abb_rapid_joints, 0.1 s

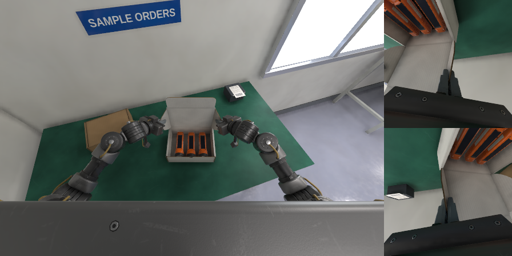R joints 11 20 -24 105 -29 -48 35, 567 -138 210, 70 37 -62, -48 88 -1, 3. L joints 12 24 -26 106 -29 -46 40, 565 151 211, 69 -38 -61, 48 87 1, 3. Torso joints 938. Base. Head 0 57. Camera 120 0 840, 54 0 -84, 0 -100 0
T_ROB_R: MoveAbsJ [11.2,19.6,-23.6,105.0,-28.9,-48.4,35.5], vmax, fine, tool0;
T_ROB_R: g_MoveTo 2.5;
T_ROB_L: MoveAbsJ [12.3,23.9,-26.1,105.7,-29.5,-46.1,40.3], vmax, fine, tool0;
T_ROB_L: g_MoveTo 2.6;
Set_torso [937.7];
Set_base [0.0,0.0,0.0];
Set_head [0.0,57.3];

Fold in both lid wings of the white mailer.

T_ROB_R: MoveAbsJ [8.3,15.4,-29.2,107.0,-5.1,-55.7,23.7], vmax, fine, tool0;
T_ROB_R: g_MoveTo 0.1;
T_ROB_L: MoveAbsJ [9.0,19.1,-30.2,108.2,-7.7,-55.1,29.4], vmax, fine, tool0;
T_ROB_L: g_MoveTo 0.2;
Set_head [0.1,57.3];
